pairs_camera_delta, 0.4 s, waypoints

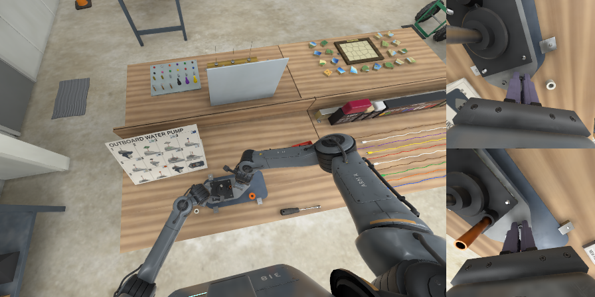R 86 191 889, -3 40 92, 34 -86 38, 9. L -91 256 864, 3 32 95, -33 90 -29, 9. Base. Head -12 69. Camera 967, 0 -36 -93

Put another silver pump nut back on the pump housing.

R: position x=-14 y=-14 z=-30 rotation rx=+0.0 ry=-2.5 rz=-4.8 grip=-3 | L: position x=+9 y=-9 z=-32 rotation rx=-0.4 ry=-1.8 rz=-6.1 grip=-3 | base forward=+0 left=+0 turn_left=+0.0
